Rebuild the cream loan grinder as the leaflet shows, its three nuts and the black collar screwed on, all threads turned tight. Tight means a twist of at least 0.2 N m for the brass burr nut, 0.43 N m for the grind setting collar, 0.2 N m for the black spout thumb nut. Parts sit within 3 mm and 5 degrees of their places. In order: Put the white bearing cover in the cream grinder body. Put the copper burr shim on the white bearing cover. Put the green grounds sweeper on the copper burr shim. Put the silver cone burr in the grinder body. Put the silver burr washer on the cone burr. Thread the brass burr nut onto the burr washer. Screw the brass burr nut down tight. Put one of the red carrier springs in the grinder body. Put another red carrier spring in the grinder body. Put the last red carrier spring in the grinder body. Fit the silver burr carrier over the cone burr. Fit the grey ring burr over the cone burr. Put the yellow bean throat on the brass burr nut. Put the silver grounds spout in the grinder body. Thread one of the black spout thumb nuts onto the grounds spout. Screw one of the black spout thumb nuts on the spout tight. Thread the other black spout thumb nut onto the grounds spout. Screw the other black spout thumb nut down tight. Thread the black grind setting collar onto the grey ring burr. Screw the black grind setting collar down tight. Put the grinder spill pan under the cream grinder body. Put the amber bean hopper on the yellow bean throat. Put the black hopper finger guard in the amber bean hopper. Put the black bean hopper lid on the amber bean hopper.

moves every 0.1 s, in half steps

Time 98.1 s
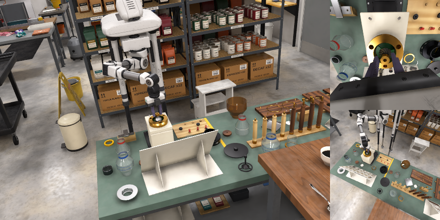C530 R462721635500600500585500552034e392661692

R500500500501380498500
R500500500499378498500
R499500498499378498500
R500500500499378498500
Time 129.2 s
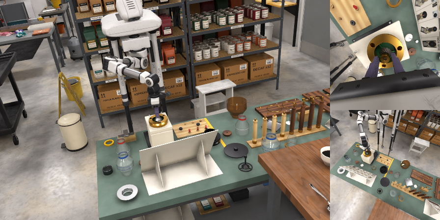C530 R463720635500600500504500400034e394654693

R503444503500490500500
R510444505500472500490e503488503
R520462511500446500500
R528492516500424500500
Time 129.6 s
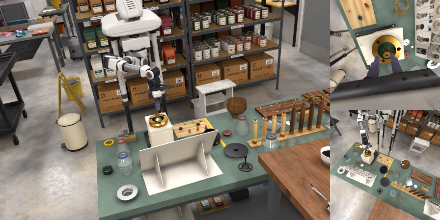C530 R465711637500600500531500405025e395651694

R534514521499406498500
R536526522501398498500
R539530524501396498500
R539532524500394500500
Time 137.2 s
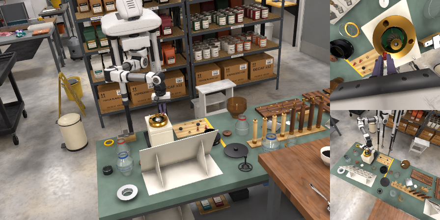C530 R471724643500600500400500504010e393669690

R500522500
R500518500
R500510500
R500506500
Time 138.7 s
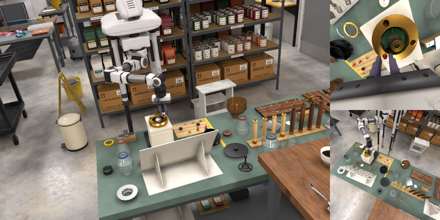C530 R471725643500600500400500504020e393671689

R514456506
R533462513500498500504
R555488523500496500500
R571518533
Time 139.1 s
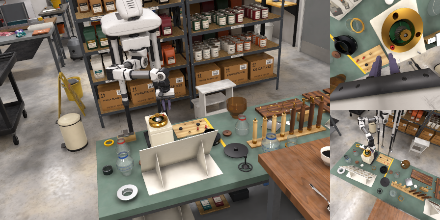C530 R480720647500600500400500503020e398667688

R578544537502496499500
R581556538500496500500
R583562537500496500500
R583564537500496500500
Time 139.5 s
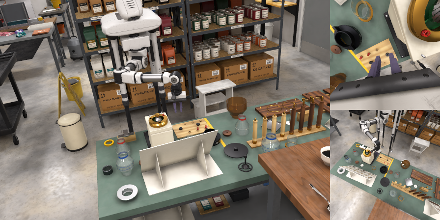C530 R497731655500600500400500500024e409672684

R580564536500496500500
R581562538499496498500
R581562538499496498500
R576564535500496500500
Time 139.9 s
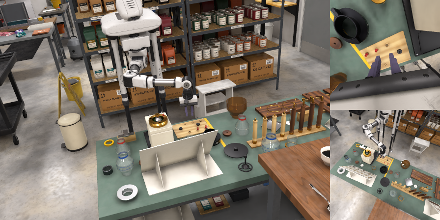C530 R514745662500600500400500497024e424678681

R568568531500496500500
R551572524
R529576514
R512566507
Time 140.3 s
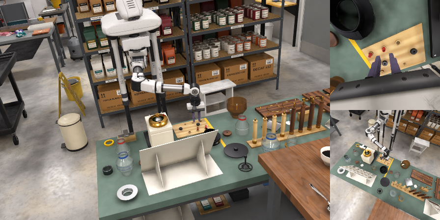C530 R523760667500600501400500496024e435686681

R505548503
R500528500
hold
hold
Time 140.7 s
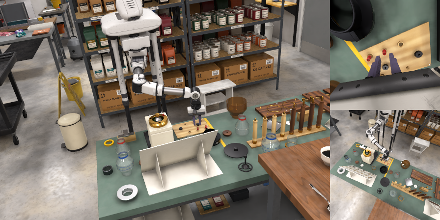C530 R524765667500600500400500496024e436690681

hold
R500506500
R502512499
R501520498
R501524498
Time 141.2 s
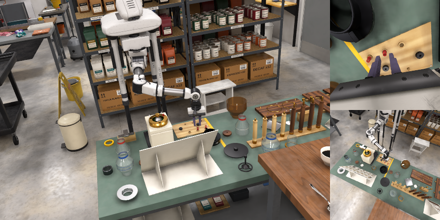C530 R524768666500600500400500496024e436691681

R500526500
R502522499
R502516499
R500510500
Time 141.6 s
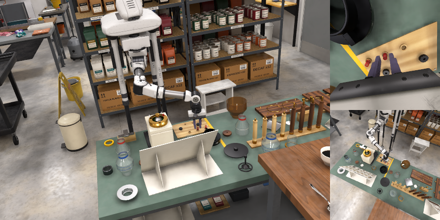C530 R524772666500600500400500496024e437693682

hold
hold
R500500500500498500476
hold
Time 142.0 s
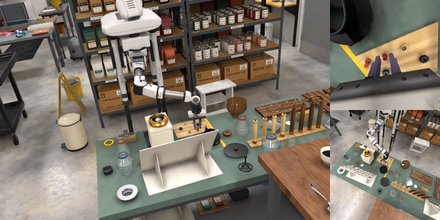C530 R524773666500600500400500495024e437694682

R500500500500500500500
hold
hold
hold
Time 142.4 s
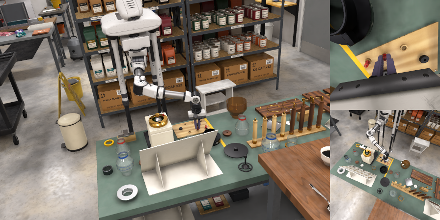C530 R524773666500600500400500495010e437694682

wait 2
R500490500
R498476499
R491454492
R481438485e478474496
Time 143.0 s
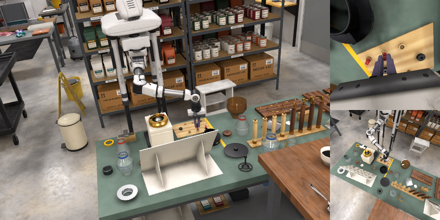C530 R523768666500600500400500495010e436691681

R462428472
R446424460
R437424452
R434424449
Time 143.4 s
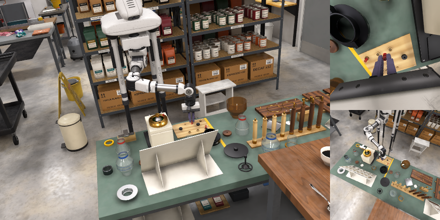C530 R513752658500600500400500495010e426683681

R432426450
R432424450
R430424450
R430424450
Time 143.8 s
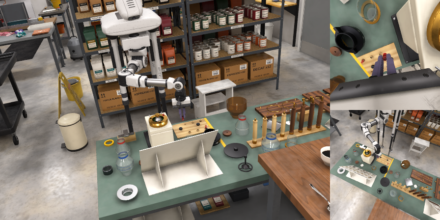C530 R498736648500600500400500495010e414675682

R432426448
R432426448
R430432448
R427442447
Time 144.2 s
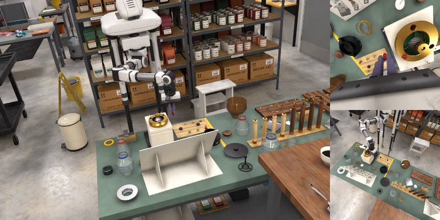C530 R484720637500600500400500495010e407667685

R422460442
R422480442
R435504453
R454522466
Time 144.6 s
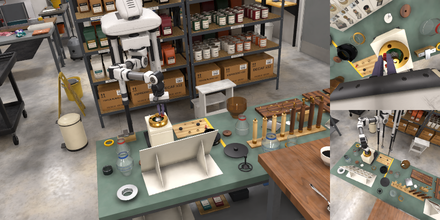C530 R468715626500600500400500495010e402666687

R476528482
R491524492
R499514498
hold
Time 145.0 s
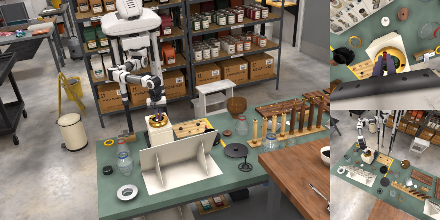C530 R465720623500600500400500495010e401668687

R501500502
hold
hold
R500502500
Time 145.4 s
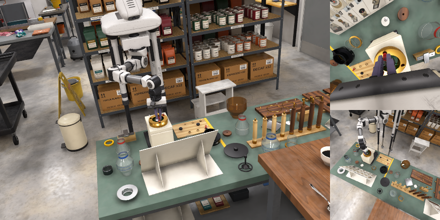C530 R465720623500600500400500495010e400668687

R500504500
R500510500
R500514500
R500518500
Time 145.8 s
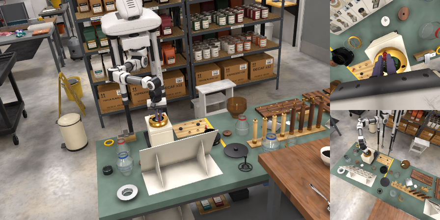C530 R465722623500600500400500495010e400669687

R500520500
R500520500
R498516501
R498510501
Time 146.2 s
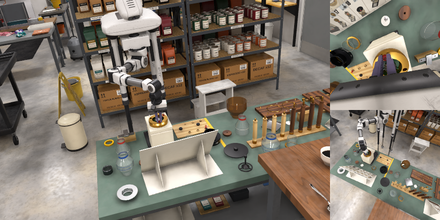C530 R465726623500600500400500495010e400671686

R500506500
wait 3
R500500500500500500510
hold
hold
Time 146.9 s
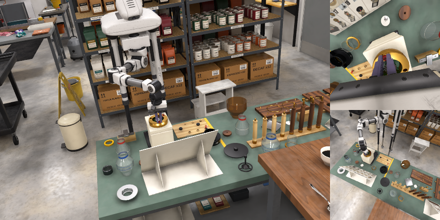C530 R465727623500600500400500495010e400671686

hold
hold
hold
R500494500
R500484500
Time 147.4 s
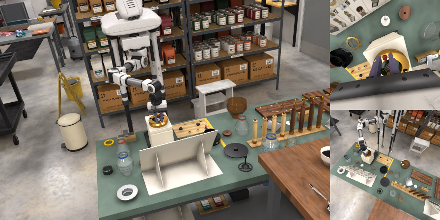C530 R465726623500600500400500495020e400671686

R505468503
R513454509
R531460520500500500504
R555482535
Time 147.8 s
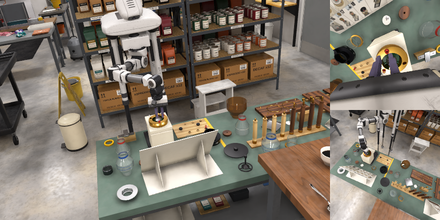C530 R468719625500600500400500495020e401667686

R573508547
R583528552
R586540555
R586542555
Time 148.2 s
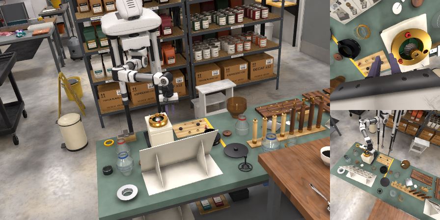C530 R485723636500600500400500495024e408668684

R586544555
R586546555
R586544555e553526490
R586544555e556530491
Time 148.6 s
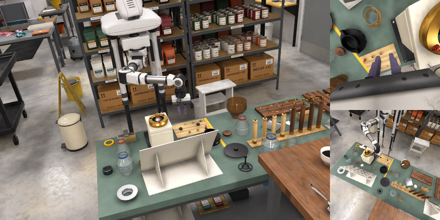C530 R503732648500600500400500495024e419673682

R586546555
R586544555
R584546556
R584544556
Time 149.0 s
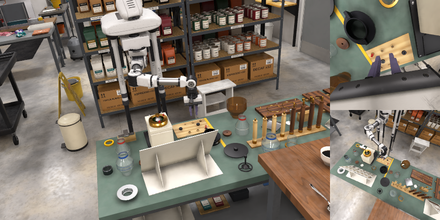C530 R521742659500600500400500495024e433678680

R578548551
R570554545
R552564534
R531574520
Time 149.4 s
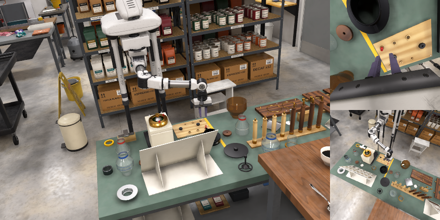C530 R536754669500600501400500495024e447684682

R513568509
R505552503
R501530502
R500512500
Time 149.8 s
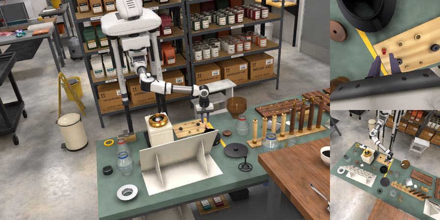C530 R538765670500600501400500495024e449690683

hold
hold
R499504498
R501510498
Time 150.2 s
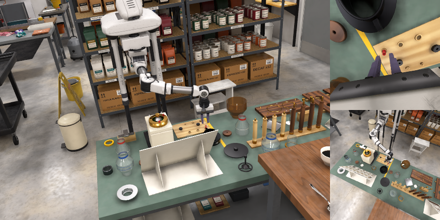C530 R538766670500600500400500495024e449690683

R503520497
R504526499
R502526499
R500522500
